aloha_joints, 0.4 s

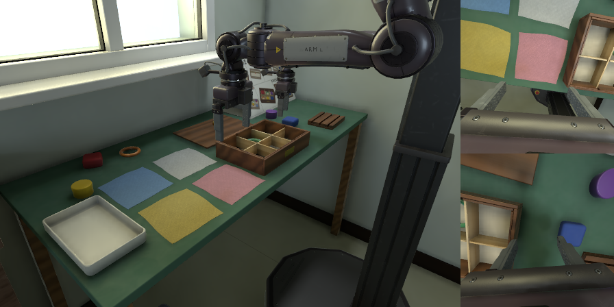R joints -8 8 0 87 -36 -76 24, 387 -228 94, 0 0 -100, 22 -97 0, 70. L joints -28 2 -4 117 11 -89 -7, 308 221 180, 0 0 -100, 0 -100 0, 110. Torso joints 930. Base. Camera -126 826 482, 53 -72 -45, -81 -59 0
[-0.484, 0.030, -0.065, 2.038, 0.190, -1.552, -0.118, 1.00, -0.135, 0.142, -0.002, 1.516, -0.633, -1.331, 0.416, 0.64, 0.930, 0.000, 0.000, 0.000]

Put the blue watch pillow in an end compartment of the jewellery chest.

[-0.484, 0.030, -0.065, 2.037, 0.190, -1.552, -0.118, 1.00, -0.119, 0.129, 0.211, 1.452, -0.646, -1.311, 0.413, 0.71, 0.930, 0.000, 0.000, 0.000]
